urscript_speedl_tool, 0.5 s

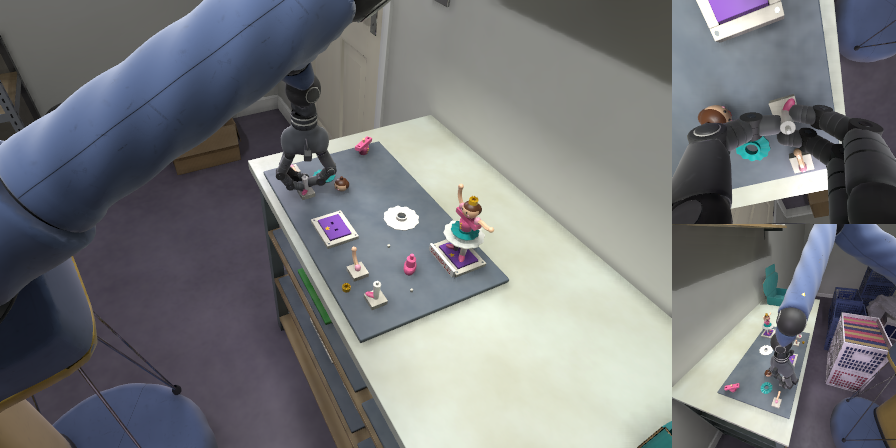R -68 726 902, -1 100 0, -100 -1 -8, 0, tips 0 -13 158, 15 15 161, -15 3 157. Camera 764, 1 69 72, 100 -1 0

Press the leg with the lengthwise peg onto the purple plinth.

speedl(in_tool([0.031, -0.014, -0.059, 0.00, 0.00, 0.00]), a=5)
rq_move(255)
set_thumb([0.000, 0.005, -0.004])
set_index([0.000, -0.007, -0.004])
set_middle([0.000, -0.005, -0.003])
